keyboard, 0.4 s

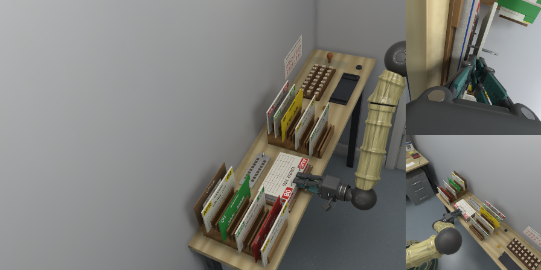R 153 1261 984, -86 6 51, -6 -100 3, 4. Base. Camera 1317, -12 70 71, 99 17 0

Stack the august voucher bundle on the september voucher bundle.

> z15
